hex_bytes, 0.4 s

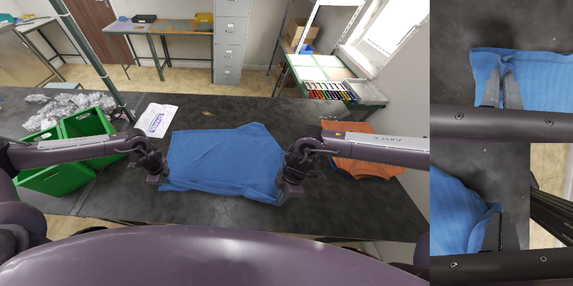R 262 589 151, -3 94 -34, -7 -34 -94, 2. L -240 651 256, -1 100 0, 7 1 100, 4. Base. Head 4 54. Camera 689, 0 81 59, 100 0 0

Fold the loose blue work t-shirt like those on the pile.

7BB8356C589680F805FF780B8107D28227FD801FFF800800800800800
